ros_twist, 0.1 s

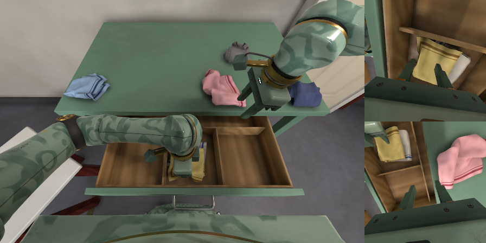R 454 -180 858, 9 14 -99, 100 1 10, 49. L 316 -6 708, -12 -5 -99, 99 0 -12, 50. Base. Head 0 60. Camera 212 0 1186, 50 0 -87, 0 -100 0

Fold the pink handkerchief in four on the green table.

right_twist: {linear: {x: 0.000, y: 0.000, z: 0.000}, angular: {x: 0.00, y: 0.00, z: 0.00}}
right_gripper: {position: 0.049}
left_twist: {linear: {x: 0.052, y: 0.001, z: 0.093}, angular: {x: 0.00, y: 0.07, z: 0.00}}
left_gripper: {position: 0.050}
cmd_vel: {linear: {x: 0.000, y: 0.000}, angular: {z: 0.00}}
head: {pan: 0.00, tilt: 0.00}
